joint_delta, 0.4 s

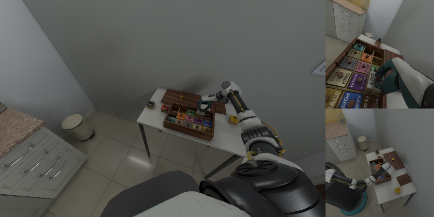R joints 21 52 72 87 -81 -48, 457 -476 119, -6 21 -98, 80 60 8, 9, tips 16 34 124, 24 57 125, 7 58 125, -10 43 56, -22 42 51. Torso joints 447. Base. Camera 66 -34 699, 63 -23 -74, -35 -94 0

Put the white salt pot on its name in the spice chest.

R543472455456465472491t502513496i499494498m499494497r500500500l500500500 B500500500
